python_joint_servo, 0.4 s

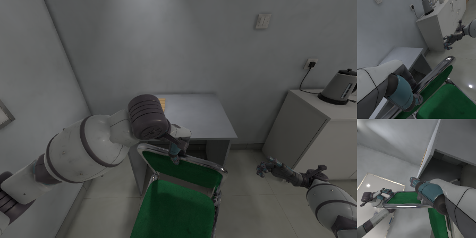R joints 58 35 -6 40 125 -114 -5, 628 -423 735, -59 78 22, 78 62 -11, 0, tips 83 117 98, 33 100 129, 7 105 137. L joints 85 35 -55 128 49 -93 41, 606 3 915, -6 4 -100, -84 53 7, 9, tips 25 -44 153, 24 -75 155, 7 -73 154. Torso joints 381. Base. Head 0 35. Camera 245 0 1347, 81 0 -58, 0 -100 0
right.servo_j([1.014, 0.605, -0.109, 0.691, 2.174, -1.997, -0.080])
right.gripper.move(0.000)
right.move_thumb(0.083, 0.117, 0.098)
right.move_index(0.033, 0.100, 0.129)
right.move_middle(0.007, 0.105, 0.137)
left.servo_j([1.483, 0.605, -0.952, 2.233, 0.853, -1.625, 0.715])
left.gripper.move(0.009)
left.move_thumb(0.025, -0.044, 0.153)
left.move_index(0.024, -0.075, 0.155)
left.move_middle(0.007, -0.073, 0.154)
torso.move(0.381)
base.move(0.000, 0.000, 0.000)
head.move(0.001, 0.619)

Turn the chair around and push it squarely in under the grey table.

right.servo_j([1.004, 0.607, -0.105, 0.704, 2.178, -1.994, -0.077])
right.move_middle(0.007, 0.106, 0.138)
left.servo_j([1.491, 0.617, -0.913, 2.198, 0.960, -1.556, 0.537])
left.gripper.move(0.000)
left.move_thumb(0.026, -0.080, 0.136)
left.move_index(0.029, -0.046, 0.143)
left.move_middle(0.007, -0.061, 0.148)
torso.move(0.383)
